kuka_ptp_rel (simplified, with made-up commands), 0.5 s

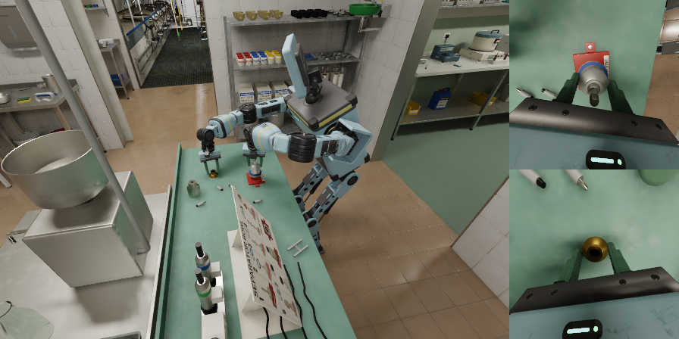R joints 114 0 -90 33 101 -81 120, 663 -23 32, -2 24 -97, 100 5 -1, 48. L joints 140 28 -110 108 -67 70 -41, 446 73 99, -6 -13 -99, -91 41 0, 53. Torso joints 408. Base. Camera 728 1057 875, -21 -75 -62, -96 29 -2

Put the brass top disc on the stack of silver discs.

R: PTP_REL {A1 -0.09, A2 -0.04, A3 0.01, A4 -0.15, A5 -0.06, A6 0.04, A7 -0.13}
R: GRIP(7.6)
L: GRIP(43.2)
